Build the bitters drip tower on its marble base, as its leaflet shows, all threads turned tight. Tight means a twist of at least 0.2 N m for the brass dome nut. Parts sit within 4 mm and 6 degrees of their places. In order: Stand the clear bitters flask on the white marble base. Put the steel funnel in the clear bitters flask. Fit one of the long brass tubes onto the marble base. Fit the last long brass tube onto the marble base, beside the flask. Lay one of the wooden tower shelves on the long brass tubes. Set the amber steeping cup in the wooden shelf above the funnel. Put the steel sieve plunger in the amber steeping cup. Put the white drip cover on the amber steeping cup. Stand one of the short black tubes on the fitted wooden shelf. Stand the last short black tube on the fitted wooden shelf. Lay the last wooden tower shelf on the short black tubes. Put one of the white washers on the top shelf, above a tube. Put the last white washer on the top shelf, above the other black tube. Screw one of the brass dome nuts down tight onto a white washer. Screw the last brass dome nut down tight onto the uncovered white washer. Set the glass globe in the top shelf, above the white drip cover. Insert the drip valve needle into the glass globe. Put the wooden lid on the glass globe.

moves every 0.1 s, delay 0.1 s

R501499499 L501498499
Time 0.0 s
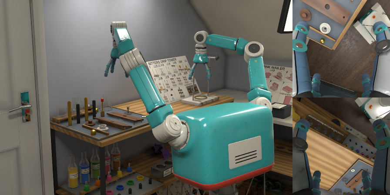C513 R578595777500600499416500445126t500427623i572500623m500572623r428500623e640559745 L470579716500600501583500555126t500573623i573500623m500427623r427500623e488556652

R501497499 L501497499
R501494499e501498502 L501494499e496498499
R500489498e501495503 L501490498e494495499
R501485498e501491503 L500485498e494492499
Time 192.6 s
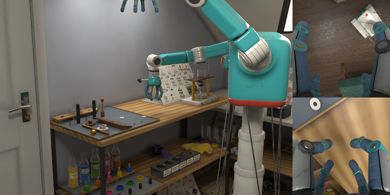C513 R510629790500600500543500590046t500470623i530500623m500530623r470500623e582571818 L495502660499600501518500598126t500573623i573500623m500427623r427500623e553486640

R499499499 B530508561
B531510554
B531512550
B531515548
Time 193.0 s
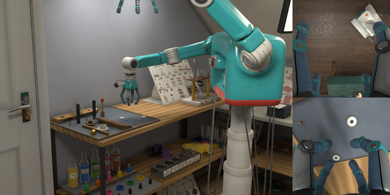C513 R478630763500600500520500598046t500470623i530500623m500530623r470500623e541571807 L494503632499600500494500600126t500573623i573500623m500427623r427500623e556486627

B530517543
L500499498 B526519536
B521520526
B516522513
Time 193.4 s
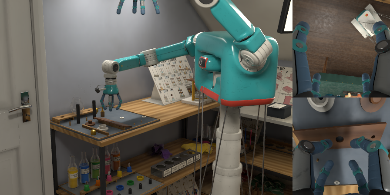C513 R455630736500600500501500600046t500470623i530500623m500530623r470500623e508571790 L495503611499600500476499597126t500573623i573500623m500427623r427500623e558486617

R503498502 L503497502 B510524500
hold
R502498503 L503498503
hold
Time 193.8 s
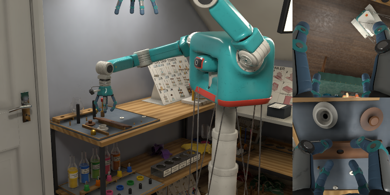C513 R451630733500600500500500600046t500470623i530500623m500530623r470500623e499571786 L493503608499600500474499597126t500573623i573500623m500427623r427500623e556486614

hold
hold
R500499499
hold
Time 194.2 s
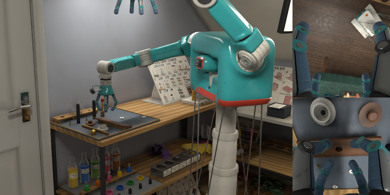C513 R451630734500600500500500600046t500470623i530500623m500530623r470500623e501571787 L493503609499600500474499597126t500573623i573500623m500427623r427500623e555486615

hold
hold
hold
R500500496 B500500500
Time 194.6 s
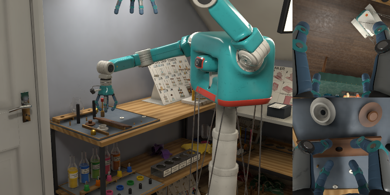C513 R451630734500600500500500600046t500470623i530500623m500530623r470500623e501571787 L493503609499600500474500597126t500573623i573500623m500427623r427500623e555486615

R500501490t500496500i504500500m500504500r496500500
R498503480
R498504473 L503498500
R498505470501500500500 L504498500
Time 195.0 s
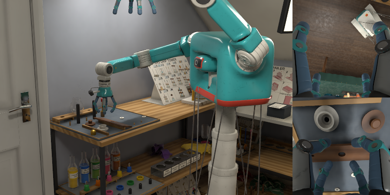C513 R450631728500600500500500600052t500467623i533500623m500533623r467500623e500571783 L492503609499600500475500597126t500573623i573500623m500427623r427500623e555486615

R497505472
R498508479500501500500
R499509488
R501510496
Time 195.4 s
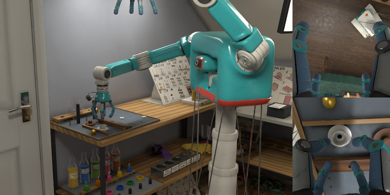C513 R449635717501600500501500600054t500466623i534500623m500534623r466500623e498572770 L493503609499600500475500597126t500573623i573500623m500427623r427500623e556486615

R501508500500500500500
R501505501 L500498501
R501501501
hold
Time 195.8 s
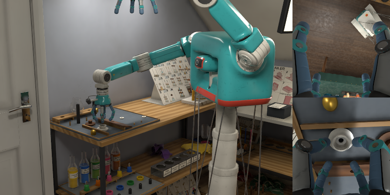C513 R449638717501600500501500600054t500466623i534500623m500534623r466500623e498574768 L493503609499600500474500597126t500573623i573500623m500427623r427500623e555486615

hold
R500503499
R499509497
R498513497501499500500
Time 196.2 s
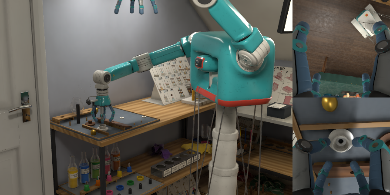C513 R449640716501600500501500600054t500466623i534500623m500534623r466500623e498574768 L493502609499600500474500597126t500573623i573500623m500427623r427500623e555486615

R499515499t500504500i496500500m500496500r504500500
R500513499t500505500i495500500m500495500r505500500
R501510500t500505500m500495500
R501504500t500505500i495500500m500495500r505500500
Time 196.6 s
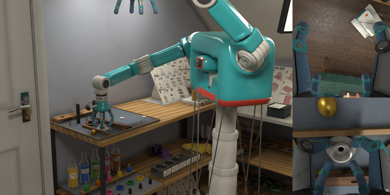C513 R448646716501600501500499600047t500470623i530500623m500530623r469500623e499577764 L493503609499600500474500597126t500573623i573500623m500427623r427500623e555486615

Rt500505500i495500500m500495500r505500500 L501499500
Rt500505500i495500500m500495500
Rt500505500i495500500m500495500r505500500
Rt500505500i495500500m500495500r505500500
